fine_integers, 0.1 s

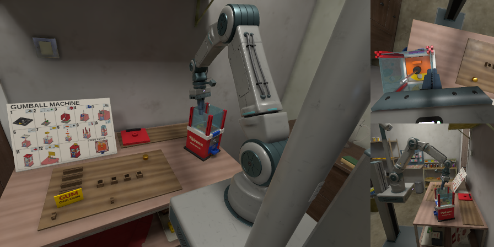R 539 -101 262, -25 -8 -97, -30 95 0, 1. Base. Camera -167 377 615, 78 -43 -45, -44 -89 9
53940,-10092,26235,4398,-28467,572,134,0,0,0

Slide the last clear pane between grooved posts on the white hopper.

53938,-10089,26245,4398,-28466,572,2434,1,0,-1
